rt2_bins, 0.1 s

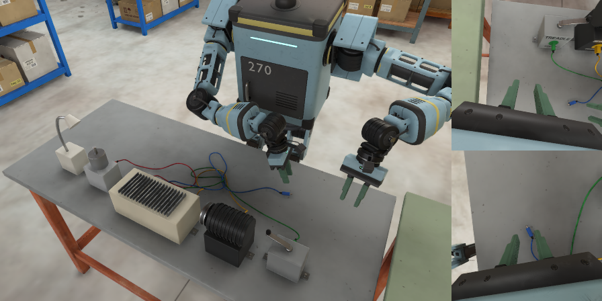R 336 181 94, -4 34 -94, 99 10 -1, 32. L 415 398 174, 41 -7 -91, -18 -98 -1, 32. Base. Camera 1133 395 911, -65 -38 -66, -49 87 -1

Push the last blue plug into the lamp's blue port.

0 128 128 121 128 128 136 182 128 128 128 128 128 128 182 128 128 128
